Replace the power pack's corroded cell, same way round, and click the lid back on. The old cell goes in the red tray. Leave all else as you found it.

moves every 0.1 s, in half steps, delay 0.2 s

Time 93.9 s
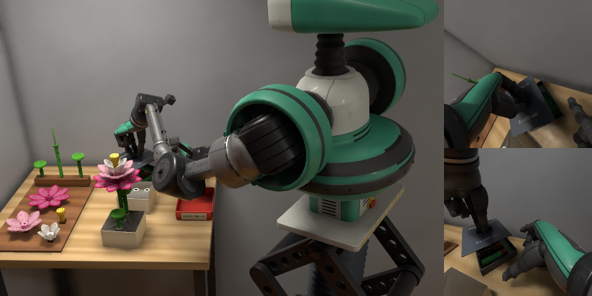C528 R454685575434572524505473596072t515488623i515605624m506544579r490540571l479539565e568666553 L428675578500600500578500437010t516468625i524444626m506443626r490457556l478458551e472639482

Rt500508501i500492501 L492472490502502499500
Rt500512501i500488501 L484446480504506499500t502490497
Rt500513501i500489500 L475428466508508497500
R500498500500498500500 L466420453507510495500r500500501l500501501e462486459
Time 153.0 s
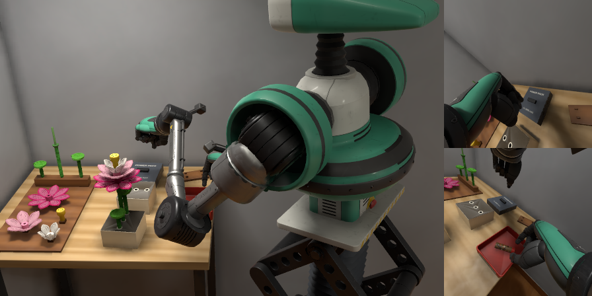C528 R486681537466594496465491593013t515527625i515566626m506543574r490540566l478539560e578664562 L444665570482595525564531430000t521456580i517453624m506456574r490460566l478462560e475654460

Lt500499503i499495501m500500501
Lt499502519i499485504m499499513r500501506l500500501
Lt497520539i499461504m498483537r499496529l501502517
Lt494544540i501450500m498460547r498468552l498487541
Lt495553524i502458497m499445535r498438548l495453546
Li504475496m500457515r499439526l493438527
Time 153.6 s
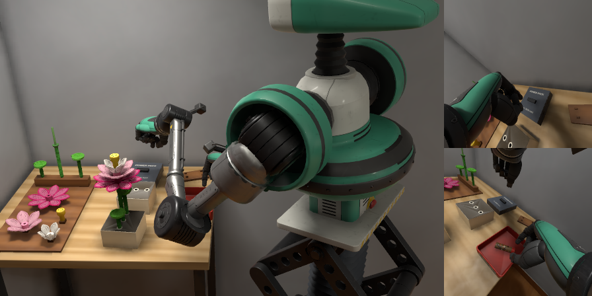C528 R486681537466594496465491593013t515527625i515566626m506543574r490540566l478539560e578664562 L444665570482595524564530430009t519464609i516430629m505451600r489461584l479464569e475654460

Lt500517499i504487497r499462504l496449503
Lt500506498i503494498m500488500r500485498l500478494
Li501497499l500489495
Ll500495498
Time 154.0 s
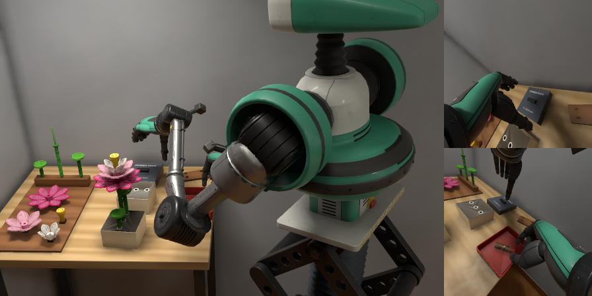C528 R486681537466594496465491593013t515527625i515566626m506543574r490540566l478539560e578664562 L444665570482595524564530430096t515510624i521396625m504400625r488397622l472403606e475654460

Ll500498499
Lm500499500l500499499
hold
hold
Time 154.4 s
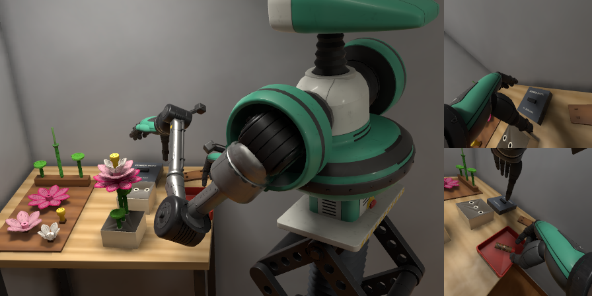C528 R486681537466594496465491593013t515527625i515566626m506543574r490540566l478539560e578664562 L444665570482595524564530430096t515512623i521395625m504394625r488393622l472398604e475654460

hold
hold
hold
hold
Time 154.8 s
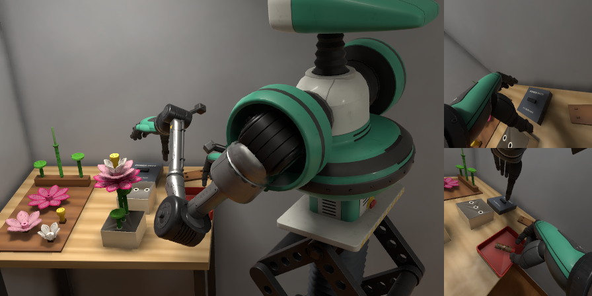C528 R486681537466594496465491593013t515527625i515566626m506543574r490540566l478539560e578664562 L444665570482595524564530430096t515512623i521395624m504394625r488393622l473399604e475654460

hold
hold
hold
hold
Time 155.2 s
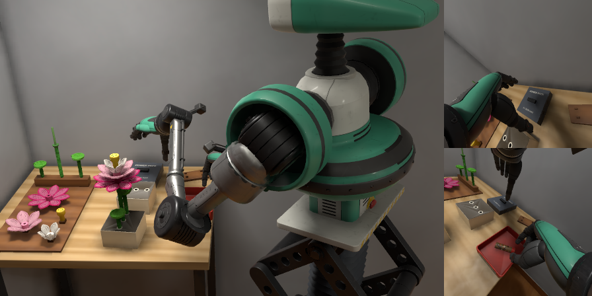C528 R486681537466594496465491593013t515527625i515566626m506543574r490540566l478539560e578664562 L444665570482595524564530430096t515512623i521395624m504394625r488393622l473399604e475654460

done
